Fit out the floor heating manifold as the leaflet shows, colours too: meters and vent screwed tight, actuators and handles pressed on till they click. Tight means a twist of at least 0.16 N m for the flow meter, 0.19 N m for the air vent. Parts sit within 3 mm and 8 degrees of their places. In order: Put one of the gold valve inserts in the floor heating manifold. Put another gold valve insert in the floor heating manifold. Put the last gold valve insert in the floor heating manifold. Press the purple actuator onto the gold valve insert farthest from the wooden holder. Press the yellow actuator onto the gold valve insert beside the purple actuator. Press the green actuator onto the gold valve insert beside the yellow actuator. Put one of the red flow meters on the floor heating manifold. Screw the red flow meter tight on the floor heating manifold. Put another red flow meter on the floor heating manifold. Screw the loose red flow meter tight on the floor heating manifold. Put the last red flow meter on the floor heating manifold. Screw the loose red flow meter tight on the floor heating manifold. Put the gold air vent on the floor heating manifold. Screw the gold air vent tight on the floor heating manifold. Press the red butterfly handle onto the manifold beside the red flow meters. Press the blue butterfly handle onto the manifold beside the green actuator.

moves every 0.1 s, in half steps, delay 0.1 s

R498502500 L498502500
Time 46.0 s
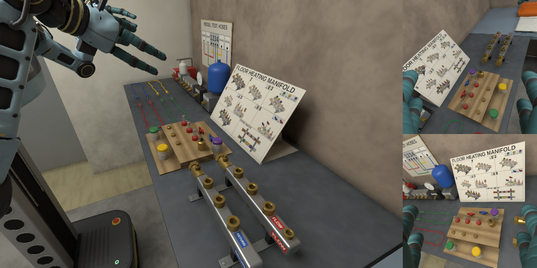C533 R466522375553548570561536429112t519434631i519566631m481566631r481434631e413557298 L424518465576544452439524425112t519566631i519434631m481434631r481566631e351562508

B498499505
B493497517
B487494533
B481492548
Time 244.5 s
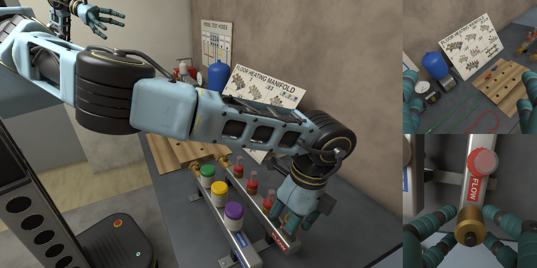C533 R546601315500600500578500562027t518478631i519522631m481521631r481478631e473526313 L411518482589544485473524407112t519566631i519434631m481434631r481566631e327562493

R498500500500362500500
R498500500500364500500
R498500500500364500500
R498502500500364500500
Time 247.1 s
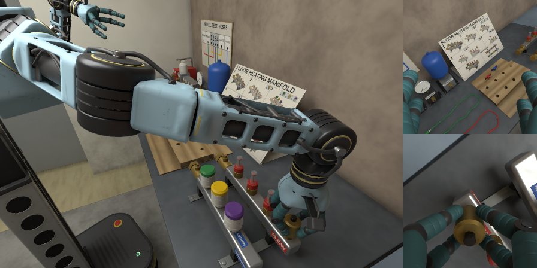C533 R546601315500600500402500519013t519485632i519514631m481514632r481486632e473526313 L411518482589544485473524407112t519566631i519434631m481434631r481566631e327562493

R498500500500592500500t500516493i500479490m500478489r500523489
R496500500500620500500
R498500500500630500500t499515492i500478488m500477488r500523487
R498498500500634500500t499517491i500475486m500475486r500526485
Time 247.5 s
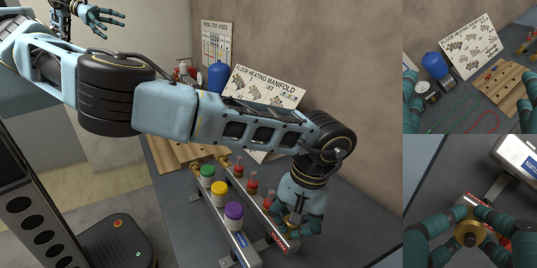C533 R547602315500600500420500560005t520490630i519511630m481511630r481488630e473526313 L412518482589544485473524407112t519566631i519434631m481434631r481566631e327562493

R498498500500636500500t499518491i500473484m500473484r500529483
R496498500500636500500
R496498500500636500500m500473484
R496498500500636500500r500528483
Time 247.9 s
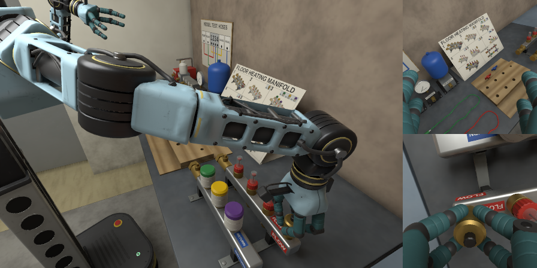C533 R547602315500600500489500599004t520491630i519511630m481511630r481489630e473527313 L412518482589544485473524407112t519566631i519434631m481434631r481566631e327562493

R496498500500636500500
R498498500500634500500
R498498500500634500500
R498498500500636500500
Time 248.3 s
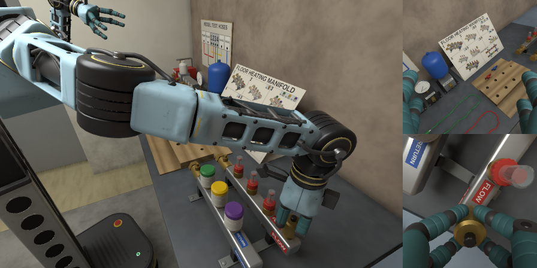C533 R547602315500600500565500576004t520491629i519511630m481511630r481489630e473526313 L412518482589544485473524407112t519566631i519434631m481434631r481566631e327562493

R496498500500636500500
R496498500500636500500
R496498500500634500500
R498498500500634500500
